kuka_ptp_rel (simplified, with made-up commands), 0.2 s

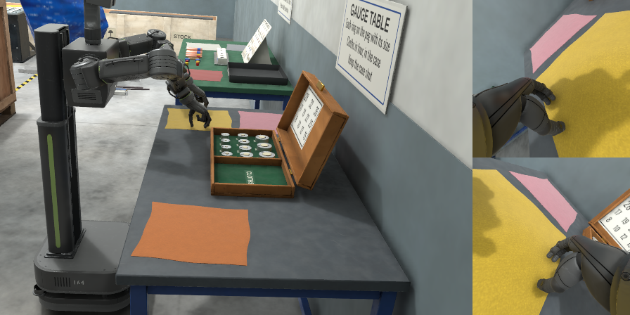R joints 108 22 -120 117 -125 66 -75, 484 -26 16, 0 0 -100, 100 5 0, 42, tips 12 12 105, 20 66 106, 6 67 106, -8 34 55, -18 33 50. L joints 101 60 -114 130 46 -68 85, 471 203 16, 0 0 -100, -100 -6 0, 42, tips 12 -12 105, 20 -67 105, 5 -66 105, -9 -34 56, -18 -33 50. Torso joints 649. Base. Camera 515 -1994 703, 6 92 -39, 100 -4 7

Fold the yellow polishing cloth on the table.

R: PTP_REL {A1 -0.08, A2 0.01, A3 -0.02, A4 0.00, A5 -0.09, A6 0.00, A7 0.03}
R: GRIP(42.0)
L: PTP_REL {A1 -0.16, A2 0.07, A3 -0.05, A4 -0.03, A5 -0.20, A6 0.10, A7 0.01}
L: GRIP(42.0)
